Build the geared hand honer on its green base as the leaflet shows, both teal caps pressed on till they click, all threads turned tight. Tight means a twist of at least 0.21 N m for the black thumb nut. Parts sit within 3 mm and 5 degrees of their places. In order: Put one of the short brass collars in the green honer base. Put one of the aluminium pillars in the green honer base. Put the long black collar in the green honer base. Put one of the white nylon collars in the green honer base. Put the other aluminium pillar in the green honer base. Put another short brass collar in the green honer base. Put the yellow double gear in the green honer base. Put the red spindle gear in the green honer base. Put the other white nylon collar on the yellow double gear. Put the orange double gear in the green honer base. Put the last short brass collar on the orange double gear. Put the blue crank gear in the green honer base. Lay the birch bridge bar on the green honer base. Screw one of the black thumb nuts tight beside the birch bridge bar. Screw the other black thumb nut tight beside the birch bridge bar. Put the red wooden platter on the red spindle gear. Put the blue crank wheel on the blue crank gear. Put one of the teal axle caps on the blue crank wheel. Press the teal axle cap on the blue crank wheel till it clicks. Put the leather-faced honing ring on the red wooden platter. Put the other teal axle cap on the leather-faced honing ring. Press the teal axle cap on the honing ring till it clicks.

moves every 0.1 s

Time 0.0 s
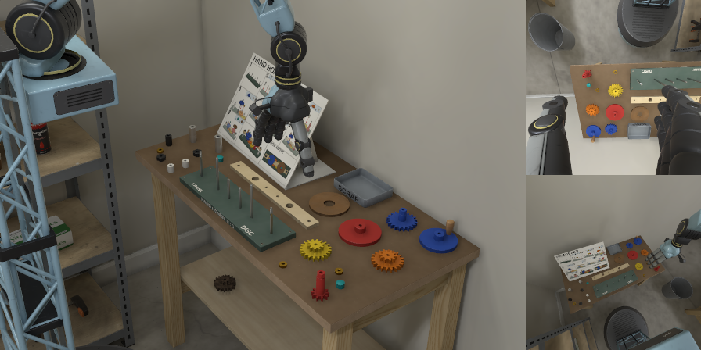C532 R513743662500600500451499587152t500408676i530590678m500590678r470590678e458572665

hold
B505500497
B517500490
B530500482
B535499479
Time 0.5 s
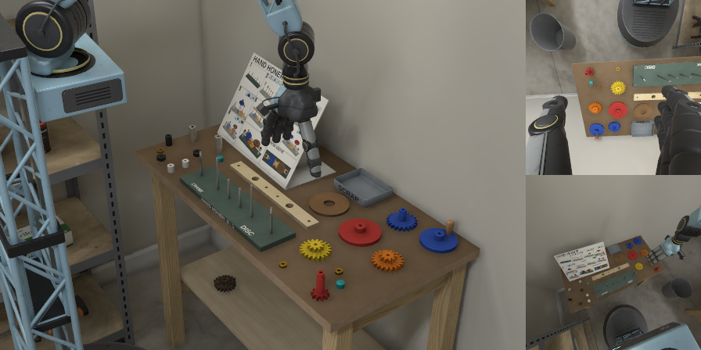C532 R519743662500600500453500589152t500408676i530590678m500590678r470590678e463572666

B528500483
hold
hold
hold
hold
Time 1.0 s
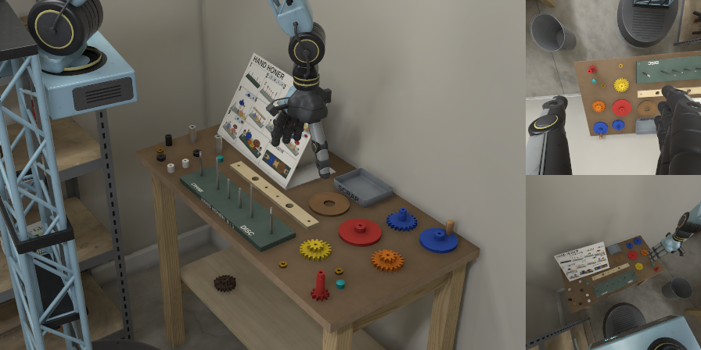C532 R523743660500600501456499590152t500408676i530590678m500590678r470590678e469572666

hold
hold
hold
hold
hold
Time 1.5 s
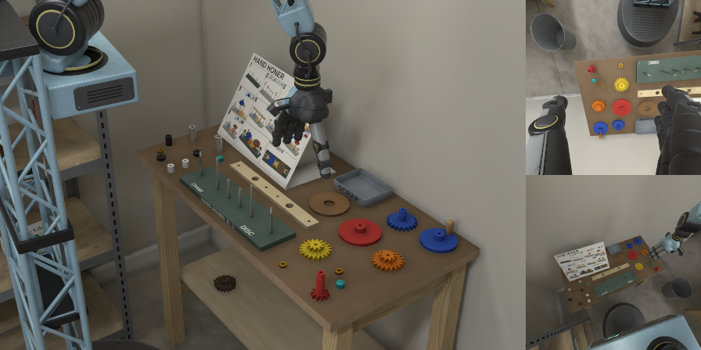C532 R524743661500600500455499590152t500408676i530590678m500590678r470590678e469572666

hold
Re497501500
hold
Re494503501
R500499500
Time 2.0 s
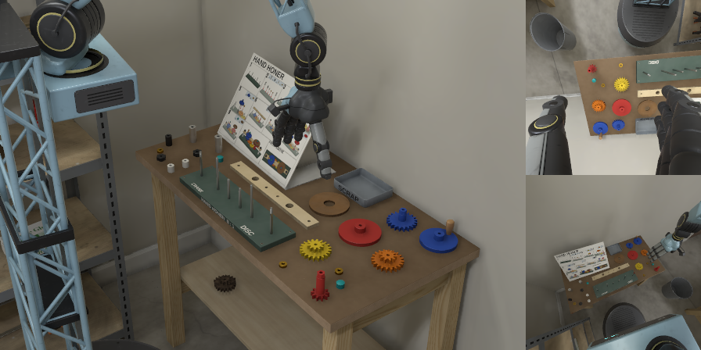C532 R524744661500600500455499590152t500408676i530590678m500590678r470590678e468572667

Re492504501
Re492504501
R500500500e491506501
Re490505501
R500499500e490506501
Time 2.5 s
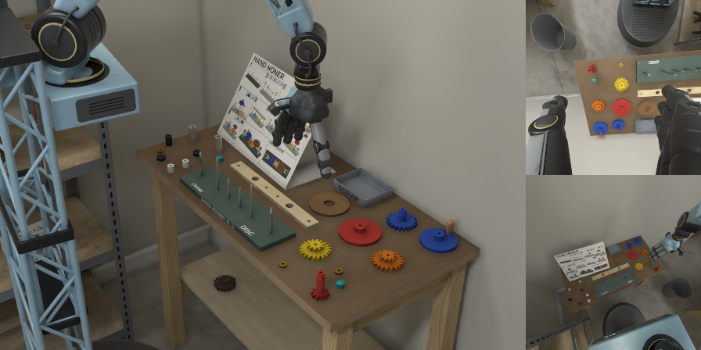C532 R524743661500600500455499589152t500408676i530590678m500590678r470590678e463575667

Re490507501
Re489507502
Re488508502
Re487509502
Re486510502
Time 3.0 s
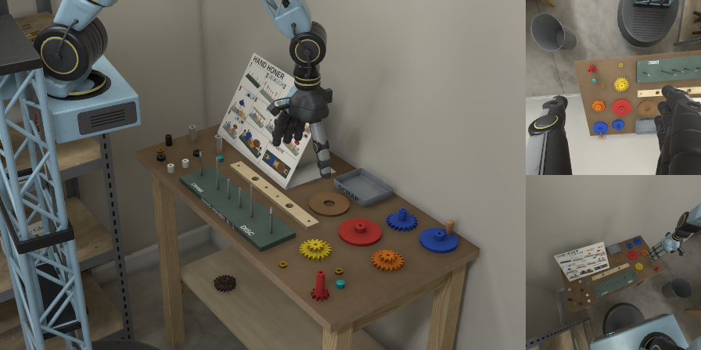C532 R524743661500600500455500589152t500408676i530590678m500590678r470590678e458579668

Re486511502
Re485511502
Re485512502
Re485513503
Re484513503
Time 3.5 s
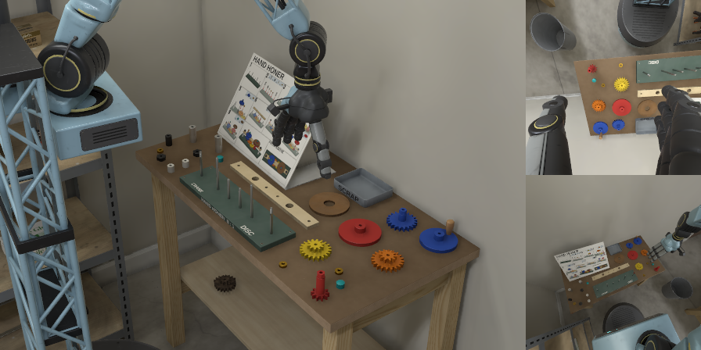C532 R524743660500600500455499590152t500408676i530590678m500590678r470590678e450585669

Re484514503
Re484514503
R499500500e485514503
Re486514503
Re486515502
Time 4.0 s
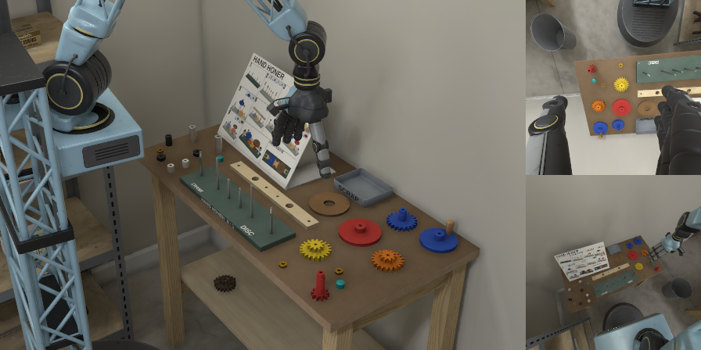C532 R523743661500600500455500590152t500408676i530590678m500590678r470590678e442592671

Re486516502
Re486516503
Re487516503
Re487516503
Re487517503
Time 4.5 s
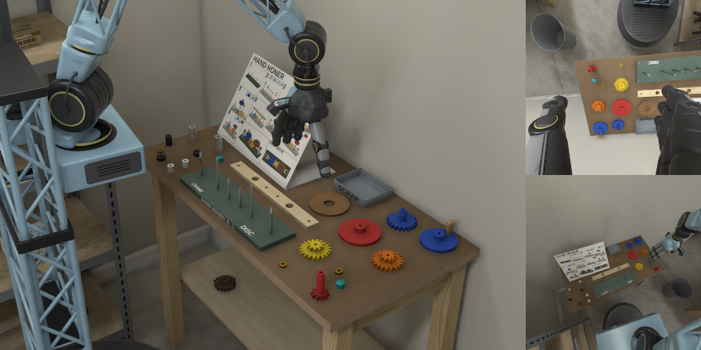C532 R524743660500600500455500589152t500408676i530590678m500590678r470590678e435600672

Re487517503
R500500501e488517502
Re488517502
Re488518502
Re488518503
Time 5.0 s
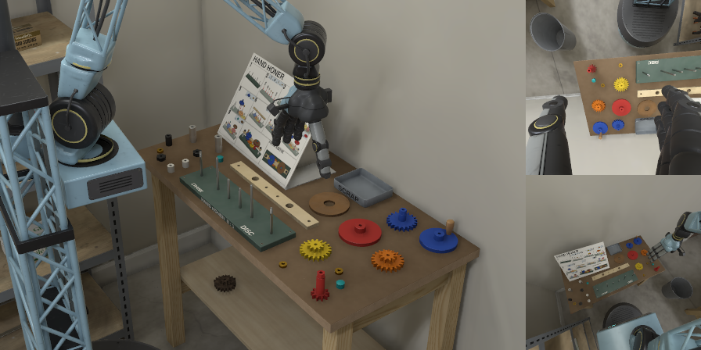C532 R524743661500600500455500589152t500408676i530590678m500590678r470590678e428609674

Re489518503
Re489518502
Re490519502
R499500500e490519502
Re490519502
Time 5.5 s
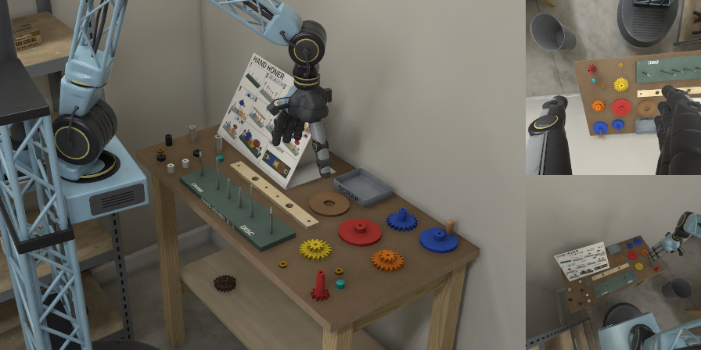C532 R524743661500600500455500589152t500408676i530590678m500590678r470590678e423618675

Re491519502
Re492519502
Re492519502
Re492520502
Re494518502
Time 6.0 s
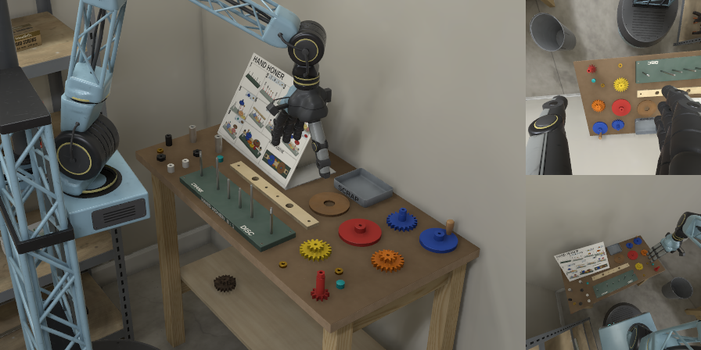C532 R524743661500600500455500589152t500408676i530590678m500590678r470590678e418628676

Re495515501
Re496512501
R500501499e496512501
R500501500e497511501
Re497510500
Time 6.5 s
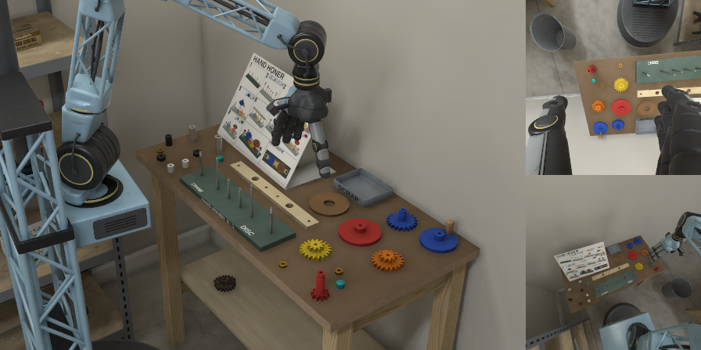C532 R524743661500600500455500589152t500408676i530590678m500590678r470590678e416635677

hold
Re498507500
R500501500
Re499507501
hold
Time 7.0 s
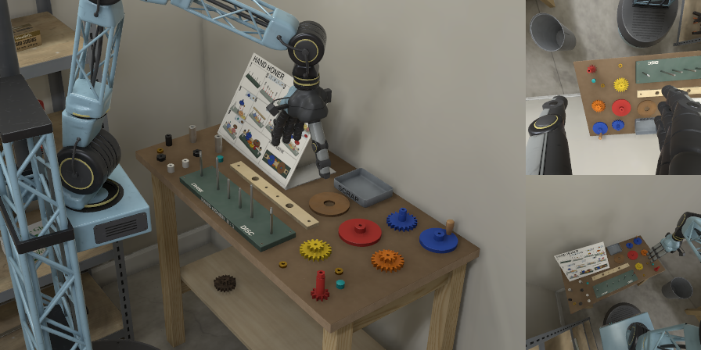C532 R524743661499600500455500589152t500408676i530590678m500590678r470590678e415638677

hold
hold
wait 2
Ri500506497r500506497
Ri500517492r500517492
Ri500522488r500522488
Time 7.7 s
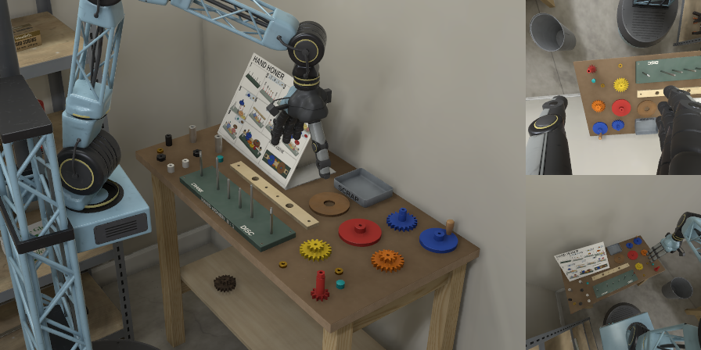C532 R524743661499600500455500589152t500408676i530596676m500590678r470596676e415638677

Ri500523487r500523487
Ri500518488r500518488
Ri500514489r500514489
hold
hold
R500503500500502500500t500502500m500499500
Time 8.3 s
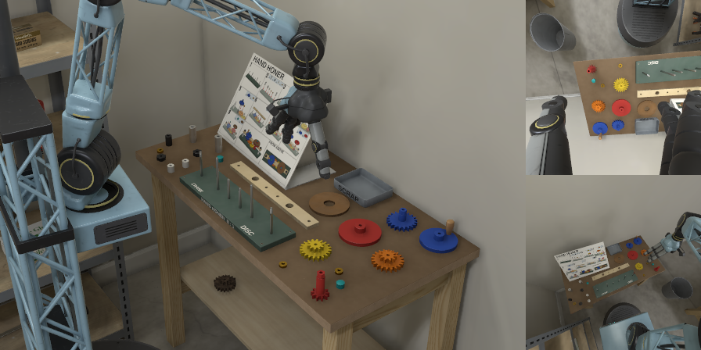C532 R524743661499600500455500589152t500407676i530621660m500590678r470621660e415638677

R499505500500504500500t500505500m500495500
R499507500501506500500t500508500m500492500
R498508500501507500500t500510500m500490500
R498513501500510500500t500511500m500490500
R497518501500513500500t500509500m500489500
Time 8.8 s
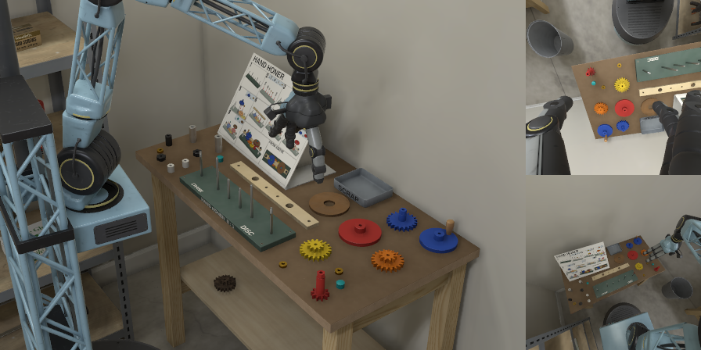C532 R523747661500600501466499594137t500418676i530621660m500579679r470621660e415638677

R497520501501515500500t500507499m500490499
R497520501501516500500t500506499m500490499
R497521501501517500500t500506499m500490499
R497522501501518500500t500507500m500489500
R496522500501518500500t500508500m500489500
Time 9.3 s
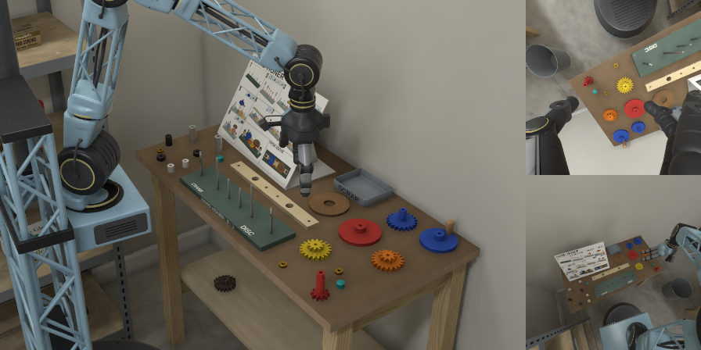C532 R521758661500600502495498600111t500428676i530621660m500563678r470621660e418639677

R496522500501518500500t500509500m500488500
R496523502501518500500t500509500m500488500
R496523502501518500500t500509500m500488497
R496523501501517500500t500509500m500488492
R496522500500517499500t500509500m500488487
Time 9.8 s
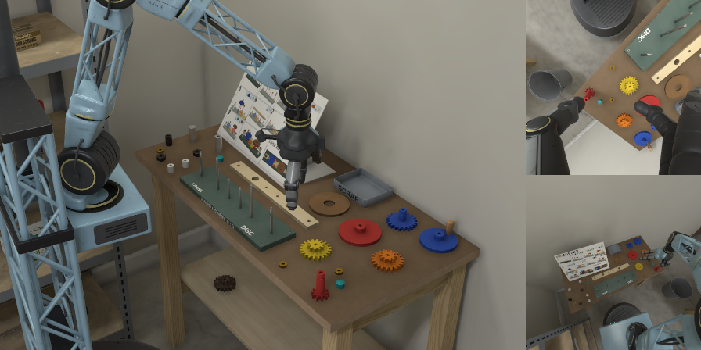C532 R519770662500600504527496596081t500440676i530621660m500544675r470621660e421640676

R496522501500518499500t500509500m500489485
R497522501501518499500t500509500m500490490
R497523501501518500500t500510496m500490495
R497523501501518500500t500511490
R496522502501518499500t500512485m500497499
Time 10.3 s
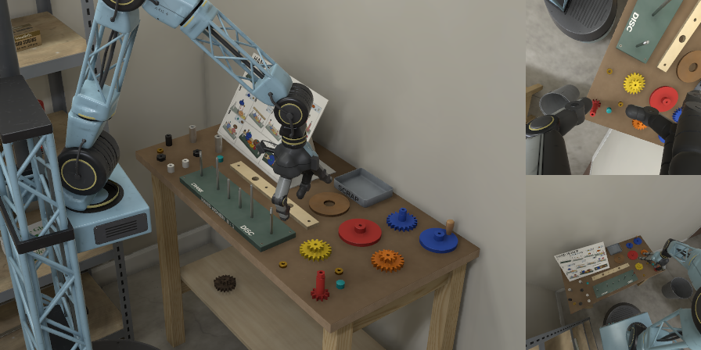C532 R518782662502600504557495582051t500454673i530621660m500528661r470621660e426641676

R496522501500518499500t500511485m500497500
R496522500500517499500t500510490m500498500
R496523501501517499500t500508495
R496522501501518499500t500506499
R496522501500518499500t500498503m500499499
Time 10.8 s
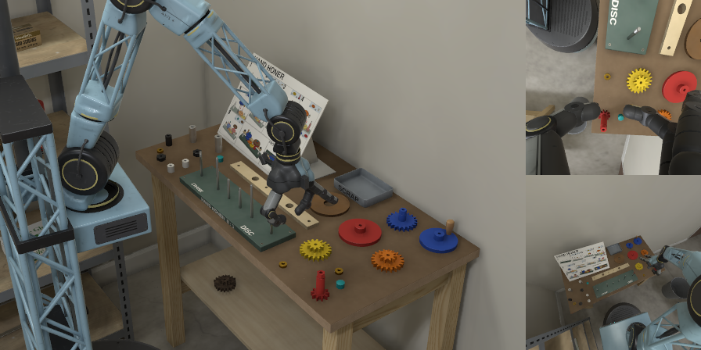C532 R516793663505600504580494560033t500469657i530621660m500526660r470621660e431643677

R497523501500518499500t500498502i500502498m500493497r500502498
R496523502500518499500t500503500i500505496m500501500r500505496
R496522501501518499500m500501501
R496522501501517500500
R496523501500517500500
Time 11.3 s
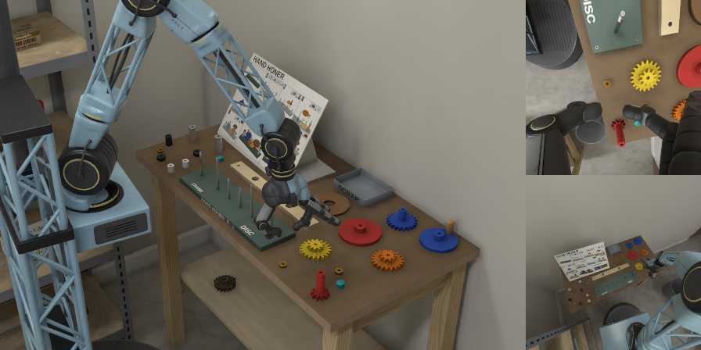C532 R514805663507600503595493531030t500471658i530623659m500525660r470623659e438646678

R496523501500518499500m500501500
R496523502500518499500
R497522501500518499500
R497521501500517499500
R496520501500516499500
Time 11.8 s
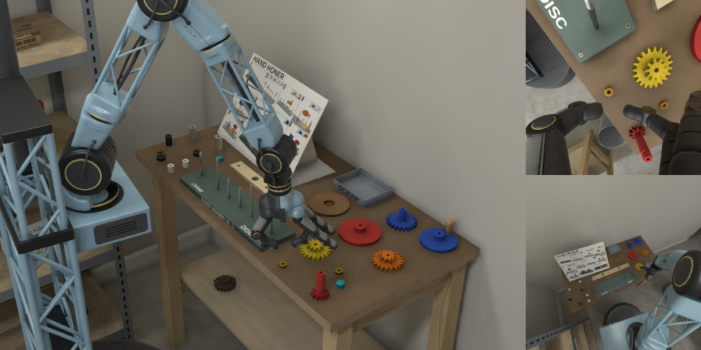C532 R512817664508600500600492500030t500472658i530623658m500526660r470624658e446650681

R496519501500516499500
R498518501500515499500
R498515501500511499500
R498511500500508500500
R498508501500506500500
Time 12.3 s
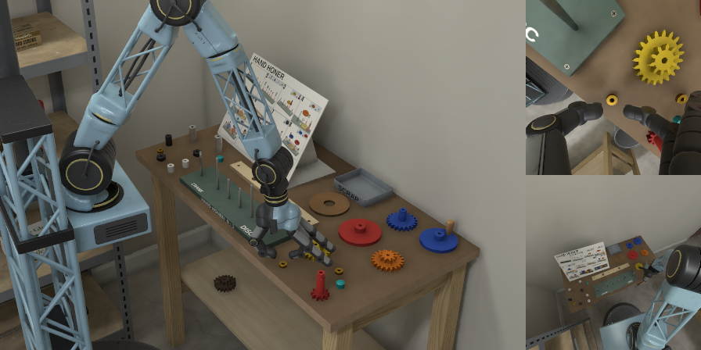C532 R511825664509600498597491477030t500472658i530623658m500526660r470624658e453653684

R499506501499505500500
R499503500
hold
R500500500
hold
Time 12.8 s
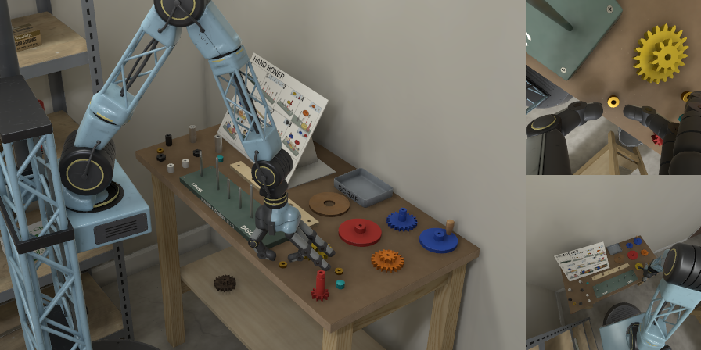C532 R510827664509600497596490473030t500472658i530623658m500526660r470624658e454654685

hold
hold
R501504501
R503507502
R503510502501500500500
R501509501
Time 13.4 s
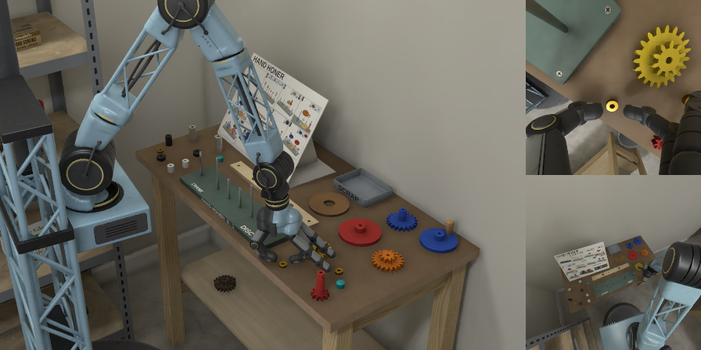C532 R511829665509600497596491473030t500472658i530623658m500526660r470624658e457656685

R500505500
hold
R500500500
hold
Rt500502500i500501499m500498500r500501499
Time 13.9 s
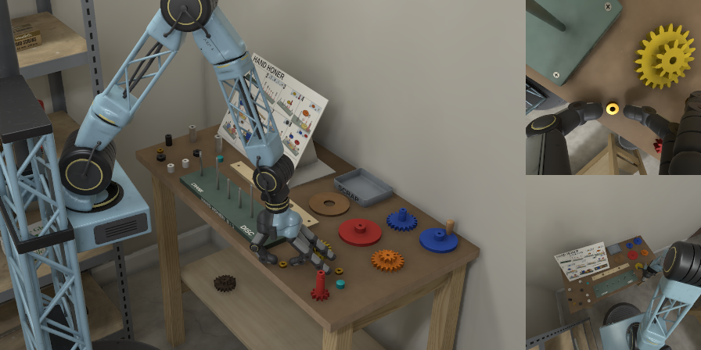C532 R511831665509600498596491473030t500472658i530623658m500526660r470624658e458657684

Rt500505500m500495500
hold
Rt500504500i500502498m500495500
Rt500503500m500495500
Rt500503500m500495500
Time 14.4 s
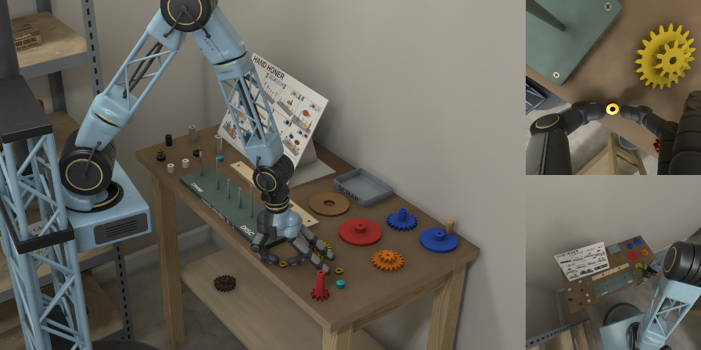C532 R511831665509600498596491473020t500477658i530622659m500520660r470623659e458657683

Rt500503500m500495500
Rt500504500m500495500
Rt500504500m500495500
Rt500501499i500502498m500498499
Rt500502497i500499501m500494496r500499501
Ri500494505r500493505
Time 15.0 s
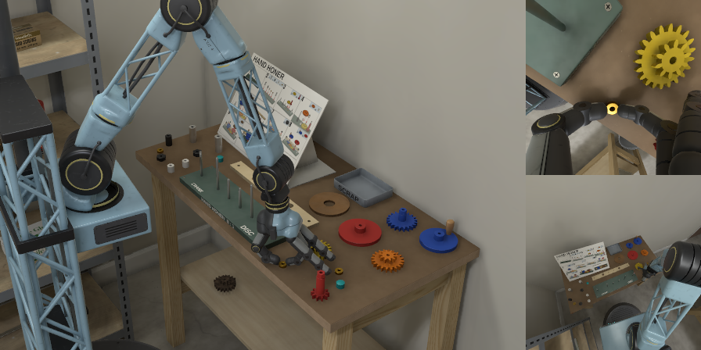C532 R511831665509600498596491473014t500478658i530621661m500516661r470622660e458657684

R500499500t500504498i500491507m500492496r500490508
R500493500t500505498i500491507m500493497
R500485501500498500500i500492506r500492506
R498470504500494500500i500493505r500492505
R495458508500490500500
